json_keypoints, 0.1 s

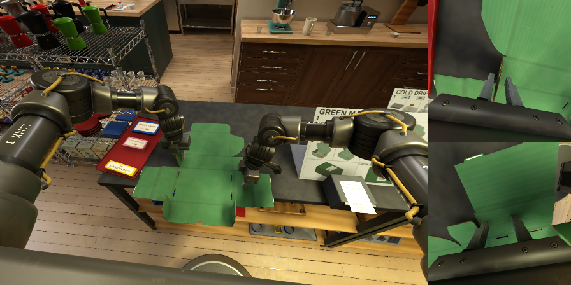R 477 -84 16, 0 14 -99, -100 0 0, 50. L 546 199 46, 0 -1 -100, 2 -100 1, 24. Base. Camera 126 6 655, 64 6 -76, 10 -100 0
{"right": {"points": [477.4, -101.0, 134.7, 512.4, -84.3, 15.9, 442.5, -84.5, 15.8]}, "left": {"points": [545.9, 200.6, 165.7, 546.1, 177.3, 45.9, 545.1, 221.4, 45.5]}, "base": [0.0, 0.0, 0.000]}

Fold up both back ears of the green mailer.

{"right": {"points": [477.4, -101.0, 127.8, 512.4, -84.3, 9.0, 442.5, -84.7, 8.9]}, "left": {"points": [547.5, 200.9, 159.5, 546.9, 190.4, 39.6, 546.4, 210.4, 39.5]}, "base": [-0.2, 0.0, 0.000]}
